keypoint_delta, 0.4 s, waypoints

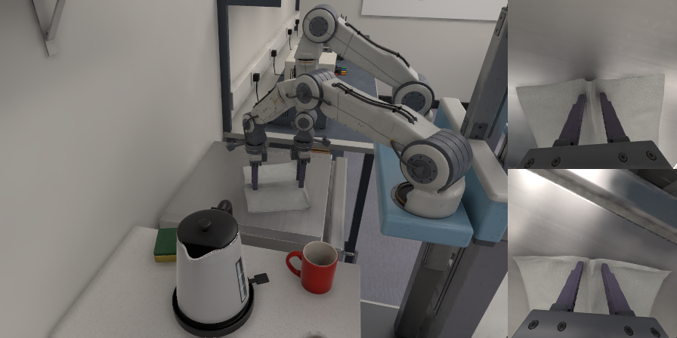R 168 732 1075, 0 100 0, 9 0 -100, 35. L 5 731 1056, 0 100 0, -9 0 100, 28. Camera 745, 0 54 84, 100 0 0

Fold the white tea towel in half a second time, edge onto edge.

R503503500502501490500500510 L504503500501500486498500515
